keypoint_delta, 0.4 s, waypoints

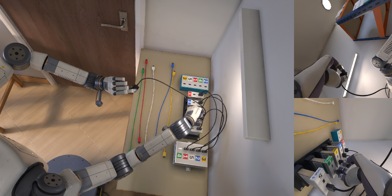R 309 1059 358, 70 72 -4, 6 -1 100, 3, tips 15 39 123, 24 57 125, 6 57 125, -10 43 56, -22 42 51. L -21 853 414, 100 -4 1, 2 79 61, 0, tips 15 -40 124, 16 -59 125, 7 -45 63, -10 -43 56, -22 -42 51. Base. Camera 2000, 4 91 40, 100 -4 0

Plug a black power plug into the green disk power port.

R501505500500501504499501495t503523490i498488495m499488494r500500500l501499501 L500500500t500492498i501508497m500500500r500501500l501501501 B500500500
